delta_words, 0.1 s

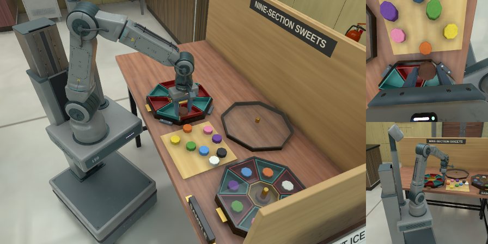R 19 713 817, 0 100 0, -91 0 -42, 47. Base. Camera 790, 2 69 72, 100 -3 0

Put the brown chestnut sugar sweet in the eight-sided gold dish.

R left 6 away 57 cw 1 close 1 B500500500
